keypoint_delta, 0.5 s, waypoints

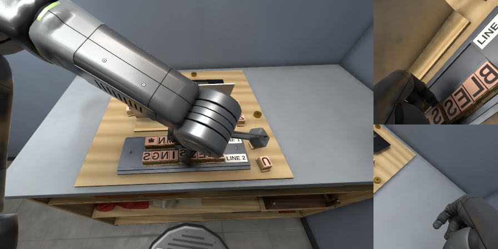R 435 166 190, 0 100 0, -5 0 100, 25, tips 15 19 124, 15 75 125, 7 43 74, -10 40 66, -22 39 59. L -14 362 198, -26 95 -17, 4 -16 -99, 15, tips 16 -26 124, 15 -66 125, 7 -45 63, -11 -43 56, -22 -42 51. Base. Head 7 42. Camera 1272, -2 77 63, 100 2 0

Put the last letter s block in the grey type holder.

R500500499499499505500499496t500500500i500499500m500500500l500500500 L500501502500504518501498490t501490498i501509497m500500500r500500500l500500500 B500500500
